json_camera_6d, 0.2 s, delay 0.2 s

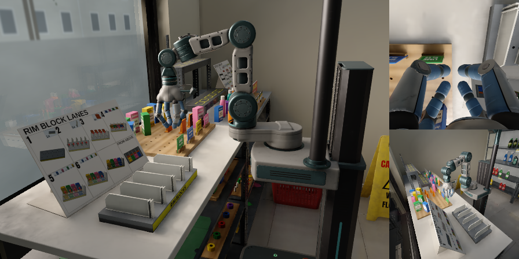R -91 -26 1246, 4 96 29, -91 15 -39, 26, tips 0 -22 158, 23 0 157, 0 23 157, -23 0 157. Base. Camera 1395, -4 -95 -31
{"arm": {"position": [-0.091, -0.026, 1.246], "rotation": [0.416, 0.249, -0.874, -0.908, 0.154, -0.389], "gripper": 0.026, "thumb": [0.000, -0.022, 0.158], "index": [0.023, 0.000, 0.157], "middle": [0.000, 0.023, 0.157], "ring": [-0.023, 0.000, 0.157]}, "base": [0.000, 0.000, 0.000]}

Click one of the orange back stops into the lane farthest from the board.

{"arm": {"position": [-0.080, -0.070, 1.340], "rotation": [0.417, 0.256, -0.872, -0.908, 0.165, -0.385], "gripper": 0.026, "thumb": [0.000, -0.022, 0.158], "index": [0.023, 0.000, 0.157], "middle": [0.000, 0.023, 0.157], "ring": [-0.022, 0.000, 0.157]}, "base": [0.000, 0.000, 0.000]}
